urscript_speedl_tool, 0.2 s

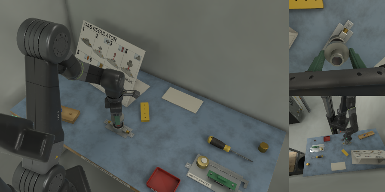R -121 919 725, -1 100 -1, 10 -1 -99, 58. Base. Camera 1010, 0 73 68, 100 0 0

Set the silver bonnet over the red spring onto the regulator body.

speedl(in_tool([0.000, -0.004, 0.039, -0.01, 0.02, -0.02]), a=5)
rq_move(143)
set_base([0.000, 0.000, 0.00])
